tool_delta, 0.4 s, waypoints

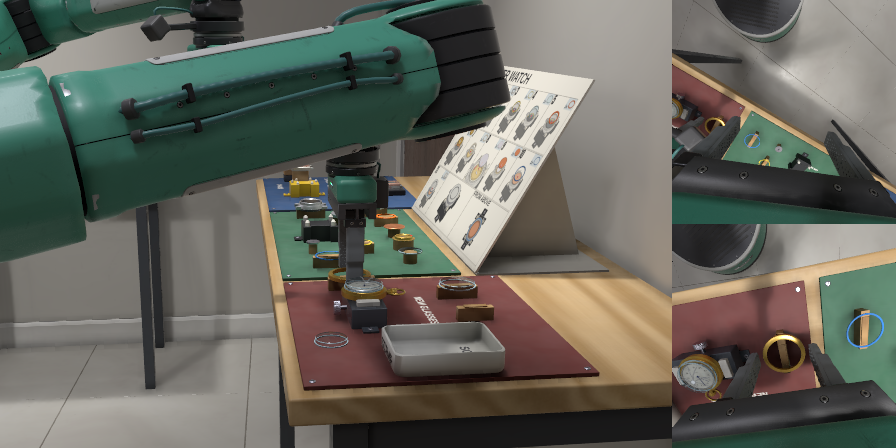R 19 298 1028, 0 100 0, -12 0 99, 64. L -154 146 1119, 0 100 0, -49 0 87, 110. Camera 329, 0 23 97, 100 0 0

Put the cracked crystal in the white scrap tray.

R500473466 L500500500500500500500
